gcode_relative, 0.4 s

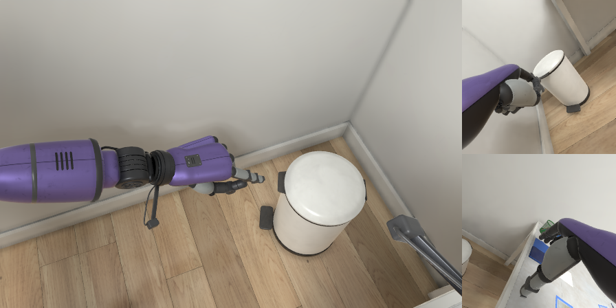R 959 -35 847, 21 0 -98, 98 0 21, 168, tips 26 -19 216, 37 182 218, 7 183 219, -22 184 213, -49 181 180. L 748 478 359, 33 7 -94, -94 7 -33, 0, tips 57 -136 165, 49 -185 217, 9 -70 112, -17 -66 103, -38 -66 95. Camera 581 31 1348, 19 47 -86, 94 -35 1

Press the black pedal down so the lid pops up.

T1 G91 G1 X0.2 Y0.3 Z0.8
T2 G91 G1 X0.4 Y0.2 Z-12.3
